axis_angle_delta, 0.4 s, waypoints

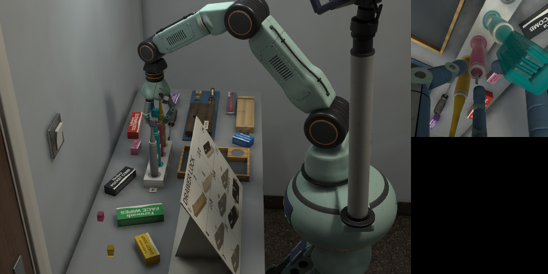R 508 -205 179, -1 0 -100, 100 0 -1, 37, tips 0 -27 147, 23 13 147, -23 13 147. Base. Camera 224 1356 1099, 7 -84 -53, -100 -8 0

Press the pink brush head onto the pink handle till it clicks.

position: 0.0 0.0 3.4; gripper: 3.8; thumb: 0.0 0.0 0.0; index: 0.1 0.0 0.0; middle: 0.0 0.0 0.1
